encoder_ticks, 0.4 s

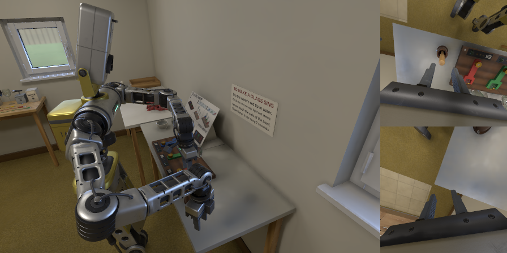R joints 57 71 -70 104 77 -81 73, 399 -360 123, 0 0 -100, 65 76 0, 37. L joints 85 -13 -92 71 -95 88 -81, 383 -145 189, 0 1 -100, -25 97 1, 40. Torso joints 463. Base. Camera 324 -833 746, 10 88 -46, 99 -14 -5
2695,2855,1250,3235,2926,1123,2881,37,3012,1905,1006,2861,971,3052,1123,40,463,0,0,2048

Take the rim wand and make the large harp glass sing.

2695,2855,1250,3235,2927,1124,2880,37,2995,1888,990,2832,956,3030,1110,40,463,0,0,2048
